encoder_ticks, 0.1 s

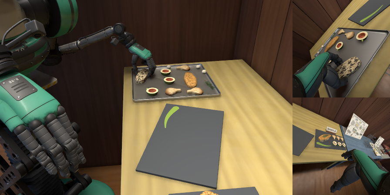R joints 84 63 -65 128 62 -87 61, 466 -183 226, 0 0 -100, 100 0 0, 96, tips 15 -12 123, 21 106 124, 4 106 125, -13 107 122, -28 104 102. L joints -37 7 60 134 56 -74 -21, 214 488 25, 0 -1 -100, -97 -23 0, 41, tips 14 -18 124, 24 -75 125, 7 -74 125, -10 -41 57, -21 -40 52. Torso joints 257. Base. Camera 773 -359 504, -47 72 -51, 85 52 -4
3007,2768,1309,3504,2751,1058,2739,96,15,-12,123,21,106,124,4,106,125,-13,107,122,-28,104,102,1630,2133,2736,3569,2683,1209,1814,41,14,-18,124,24,-75,125,7,-74,125,-10,-41,57,-21,-40,52,257,0,0,2048

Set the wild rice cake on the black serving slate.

3007,2768,1308,3504,2750,1059,2739,96,15,-12,123,21,106,124,4,106,125,-13,107,122,-28,104,102,1611,2186,2758,3602,2701,1185,1896,26,15,-28,122,23,-68,124,6,-71,124,-10,-41,57,-21,-41,52,258,0,0,2048
